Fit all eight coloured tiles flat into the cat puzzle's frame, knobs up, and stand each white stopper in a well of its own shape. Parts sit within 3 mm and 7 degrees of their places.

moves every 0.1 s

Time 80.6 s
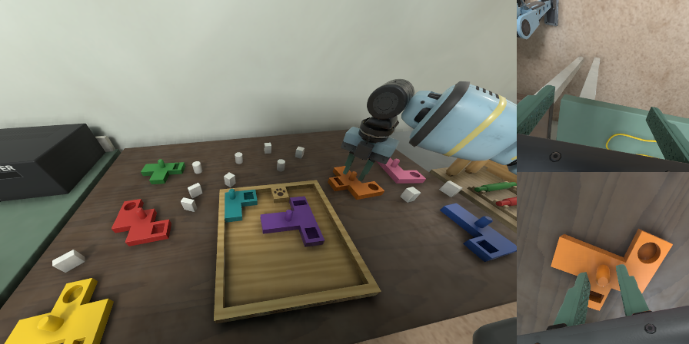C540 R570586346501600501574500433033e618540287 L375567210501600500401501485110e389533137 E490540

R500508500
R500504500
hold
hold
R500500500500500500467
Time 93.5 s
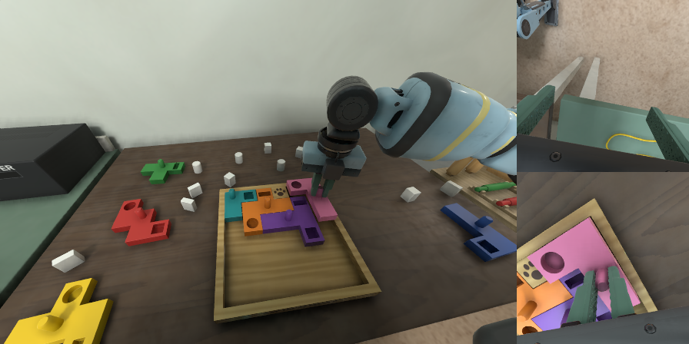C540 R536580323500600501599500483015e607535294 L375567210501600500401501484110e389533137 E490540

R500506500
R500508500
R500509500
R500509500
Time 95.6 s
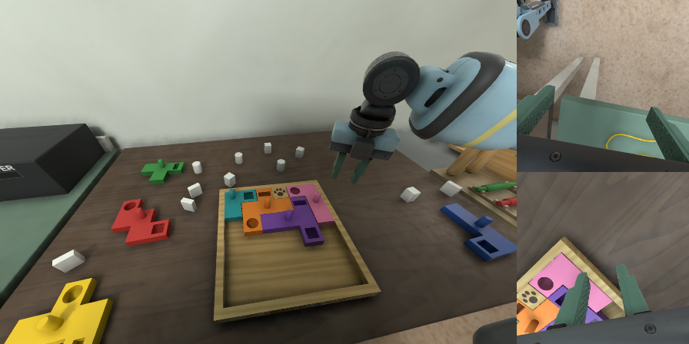C540 R554573329500600500593500463033e615534288 L375567210501600500401501485110e389533137 E490540

R520511507500507500500
R510510504500504499500
R504505502
hold
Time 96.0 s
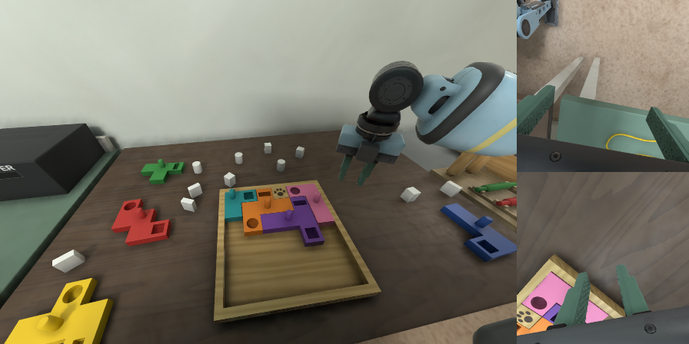C540 R558576331500600500591499458033e618536286 L375567210501600500401501484110e389533137 E490540

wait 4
R499500499
hold
hold
hold
B499499497
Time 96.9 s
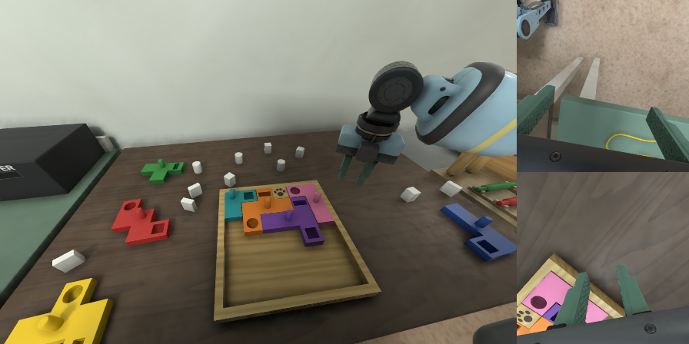C540 R558576331501600500591499458033e618536286 L375567210501600500401501484110e389533137 E490540

B499494490
B499486480
B499479471
B498473463
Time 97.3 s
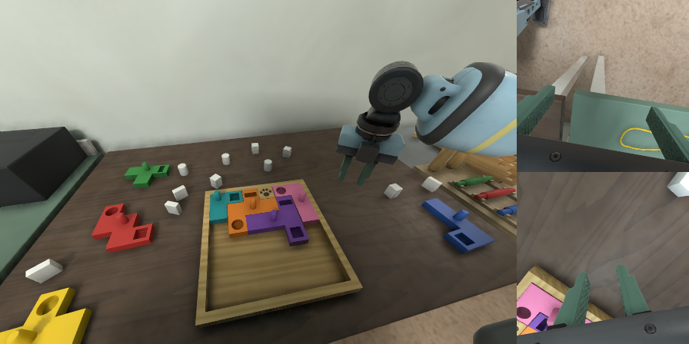C540 R558576331501600500591499458033e619536286 L375567210501600500401501485110e389533137 E490540

B497470457
B496468454
B497468454
B497470457
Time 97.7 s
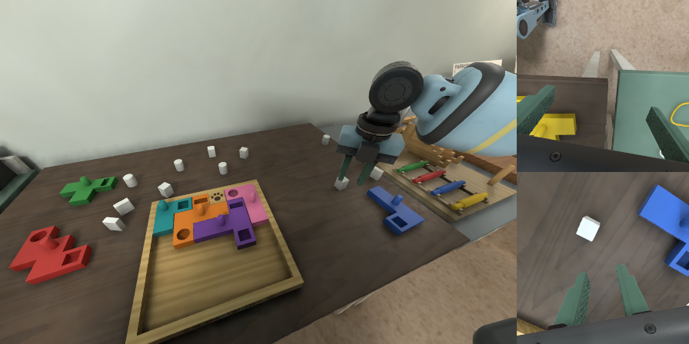C540 R558576331501600500591499458033e622536284 L375567210501600500401501485110e389533139 E490540

B497473461
B498478468
B499484477
B499492488
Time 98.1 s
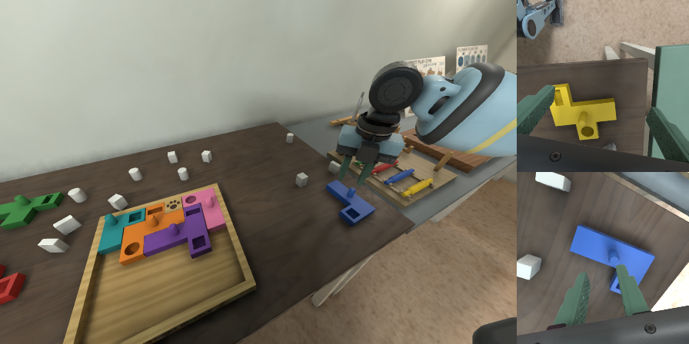C540 R557576331500600500591500458033e618536286 L375567210501600500401500484110e388533137 E490540

hold
hold
hold
hold
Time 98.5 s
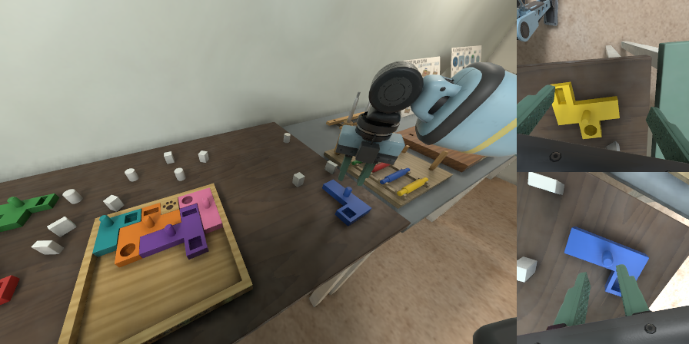C540 R558576331501600500591499458033e618536286 L375567210501600500401501485110e389533137 E490540

hold
hold
hold
R503505500
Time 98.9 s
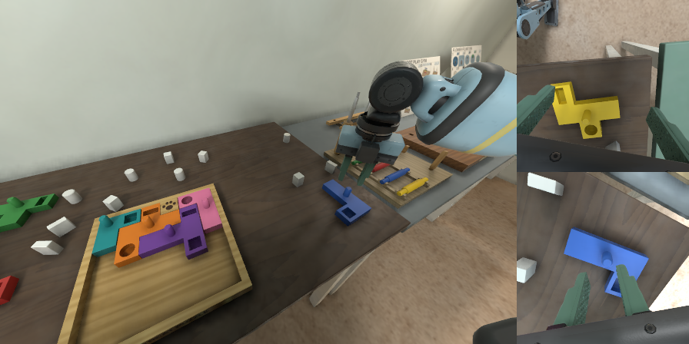C540 R558576331501600500591499458033e618536286 L375567210501600500401501484110e389533137 E490540

R506510500
R505512499
R503512500
R501513500
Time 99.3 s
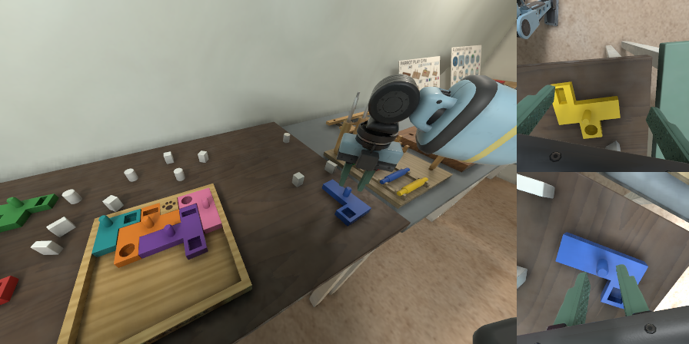C540 R560582331501600500591499458033e620538285 L375567210501600500401501484110e389533137 E490540

R500514500
R500513500
R500512500
R500509500
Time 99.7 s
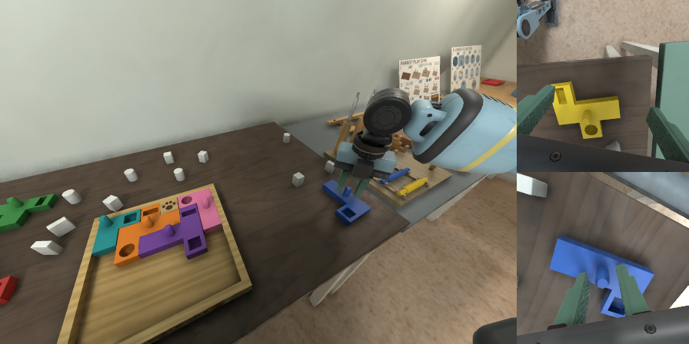C540 R560587330501600500591499458033e620540285 L375567210501600500401501484110e389533137 E490540

R500506500
hold
hold
R500500500500500500467
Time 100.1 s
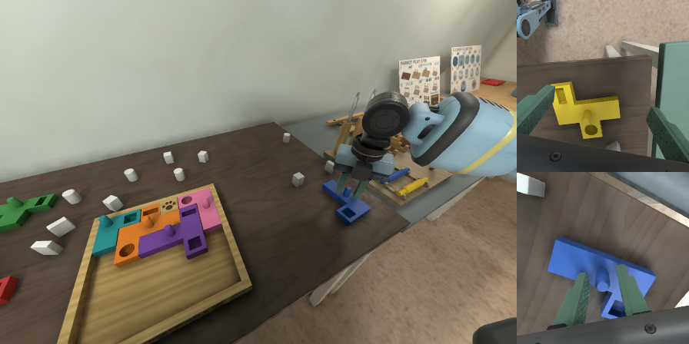C540 R560588330501600500591499458033e620541285 L375567210501600500401501484110e389533137 E490540

hold
hold
hold
hold
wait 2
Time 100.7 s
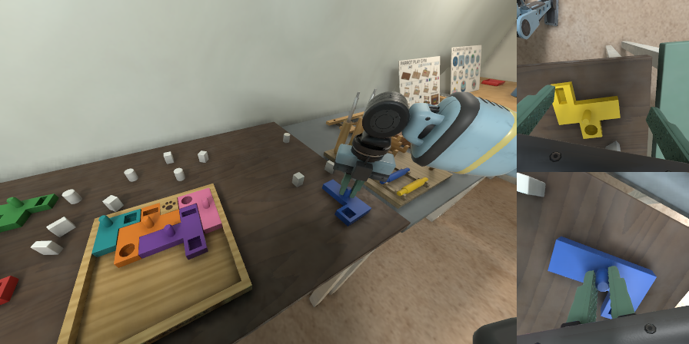C540 R560588330500600500591499458015e621541285 L375567210501600500401501484110e389533137 E490540

R499488499
R496476498
R486469493e492485506
R476469487500501500500
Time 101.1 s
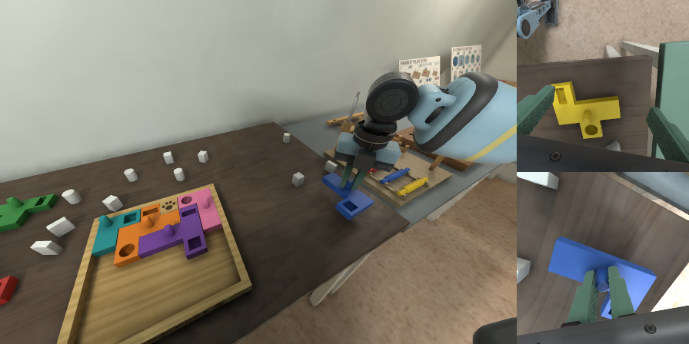C540 R555578328500600500591500458015e619537286 L375567210501600500401501484110e389533137 E490540

R465476482
R457484479500502500500
R453491477e473491518
R452495476500501500500e469490518
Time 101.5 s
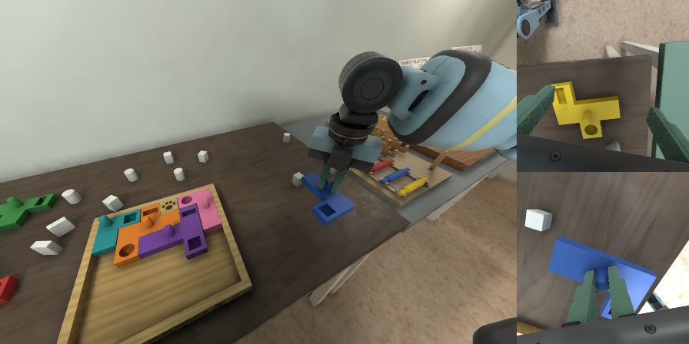C540 R539572320500600500590500456015e609532293 L375567210501600500401501484110e389533137 E490540

R453499475499502500500e465491518
R453500476
R453500476500501500500
R452500476500502500500
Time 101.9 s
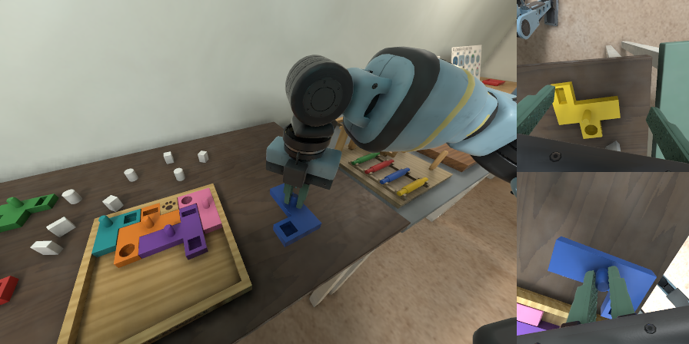C540 R518571310501600500589499454015e592529300 L375567210501600500401501485110e389533137 E490540

R452500476e456492511
R453501476500501501500e455493508
R453502476500502501500e455495506
R454505477500502500500e454498504
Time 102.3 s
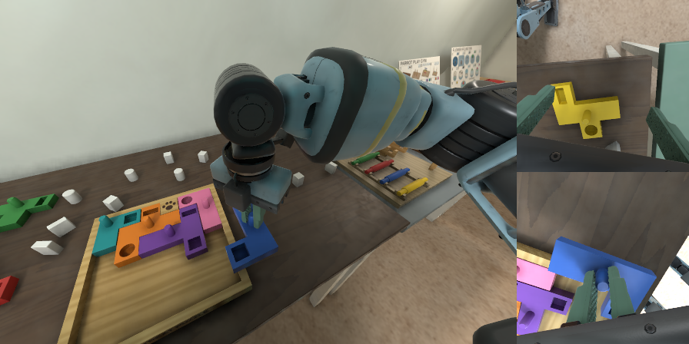C540 R494572298500600500587499451015e572527305 L375567210501600500401501485110e389533137 E490540

R459508480e457499501
R466512483500501500500e465502500
R478514489
R490515494
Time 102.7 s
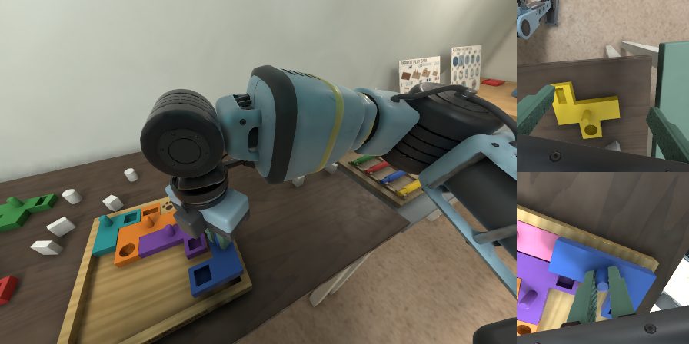C540 R481577292501600500587499450015e557527305 L375567210501600500401501485110e389533137 E490540

R497510498
hold
hold
R499501499500500501500
R498503498
